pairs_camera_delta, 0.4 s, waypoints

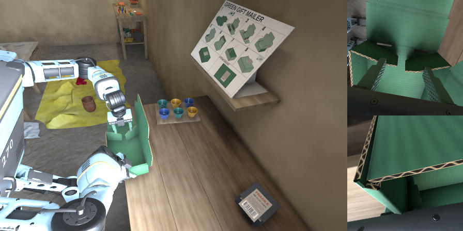R -187 270 786, 40 54 74, -33 -67 67, 9. L -268 76 899, -5 72 69, 96 -16 23, 67. Base. Camera 1553, 6 -72 -69

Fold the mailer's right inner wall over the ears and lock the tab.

R: position x=+1 y=+11 z=+10 rotation rx=+0.2 ry=+0.5 rz=-0.6 grip=-1 | L: position x=-2 y=-3 z=-2 rotation rx=-0.4 ry=-0.4 rz=+1.4 grip=-1 | base forward=+0 left=+0 turn_left=+0.0
